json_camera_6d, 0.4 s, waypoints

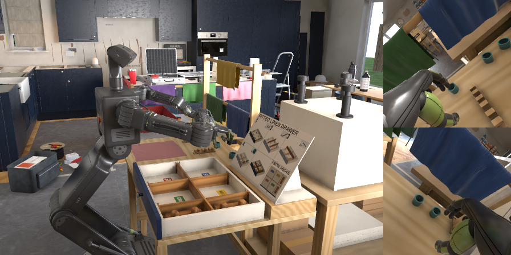R 166 89 1789, 16 93 34, 91 -27 30, 58, tips 15 10 124, 24 83 126, 6 83 126, -10 40 66, -21 39 59. L 57 18 2043, 16 93 32, -96 23 -18, 58, tips 15 -10 124, 23 -83 126, 6 -83 125, -10 -40 66, -21 -39 59. Base. Camera 717, 0 -96 -28
{"right": {"position": [0.166, 0.089, 1.789], "rotation": [-0.372, -0.260, 0.891, 0.914, -0.268, 0.304], "gripper": 0.058, "thumb": [0.015, 0.010, 0.124], "index": [0.024, 0.083, 0.126], "middle": [0.006, 0.083, 0.126], "ring": [-0.010, 0.040, 0.066], "little": [-0.021, 0.039, 0.059]}, "left": {"position": [0.057, 0.018, 2.043], "rotation": [0.237, 0.277, -0.931, -0.958, 0.225, -0.176], "gripper": 0.058, "thumb": [0.015, -0.010, 0.124], "index": [0.023, -0.083, 0.126], "middle": [0.006, -0.083, 0.125], "ring": [-0.010, -0.040, 0.066], "little": [-0.021, -0.039, 0.059]}, "base": [0.000, 0.000, 0.000]}

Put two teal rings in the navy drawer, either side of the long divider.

{"right": {"position": [0.255, 0.150, 1.848], "rotation": [-0.374, -0.263, 0.889, 0.912, -0.279, 0.301], "gripper": 0.058, "thumb": [0.015, 0.010, 0.124], "index": [0.024, 0.084, 0.126], "middle": [0.006, 0.083, 0.126], "ring": [-0.010, 0.040, 0.066], "little": [-0.021, 0.039, 0.060]}, "left": {"position": [0.145, 0.075, 2.109], "rotation": [0.243, 0.273, -0.931, -0.955, 0.236, -0.180], "gripper": 0.058, "thumb": [0.015, -0.010, 0.124], "index": [0.023, -0.083, 0.126], "middle": [0.006, -0.083, 0.125], "ring": [-0.010, -0.040, 0.066], "little": [-0.021, -0.039, 0.059]}, "base": [0.000, 0.000, 0.000]}
